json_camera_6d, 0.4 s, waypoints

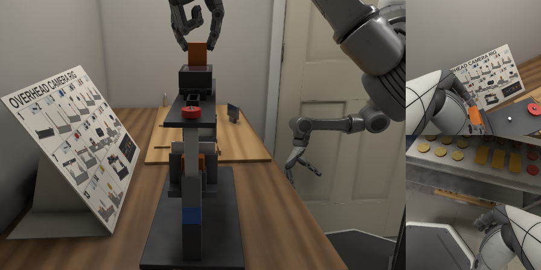R 426 191 1339, 52 85 -7, -81 52 28, 104, tips 9 -10 133, 25 112 135, 7 113 135, -11 113 131. L -15 -175 616, 2 82 58, 100 -4 2, 20, tips 14 -23 134, 16 -69 135, 7 -49 67, -11 -47 60. Base. Camera 1177, 0 -94 -33
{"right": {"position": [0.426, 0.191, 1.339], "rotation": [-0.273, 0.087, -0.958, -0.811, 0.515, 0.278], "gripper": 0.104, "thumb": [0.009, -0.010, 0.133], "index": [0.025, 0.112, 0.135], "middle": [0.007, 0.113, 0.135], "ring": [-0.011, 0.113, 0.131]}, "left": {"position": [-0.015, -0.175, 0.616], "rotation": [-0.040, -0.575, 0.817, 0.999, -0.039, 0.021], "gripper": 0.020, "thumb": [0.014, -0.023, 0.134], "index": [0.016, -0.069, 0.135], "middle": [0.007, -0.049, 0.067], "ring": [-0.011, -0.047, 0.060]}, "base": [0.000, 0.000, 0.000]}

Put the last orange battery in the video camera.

{"right": {"position": [0.425, 0.191, 1.339], "rotation": [-0.273, 0.087, -0.958, -0.811, 0.515, 0.278], "gripper": 0.104, "thumb": [0.009, -0.010, 0.133], "index": [0.025, 0.112, 0.135], "middle": [0.007, 0.113, 0.135], "ring": [-0.011, 0.113, 0.131]}, "left": {"position": [-0.015, -0.166, 0.619], "rotation": [-0.038, -0.582, 0.812, 0.999, -0.032, 0.024], "gripper": 0.004, "thumb": [0.013, -0.046, 0.128], "index": [0.020, -0.049, 0.128], "middle": [0.007, -0.049, 0.068], "ring": [-0.011, -0.046, 0.060]}, "base": [0.000, 0.000, 0.001]}
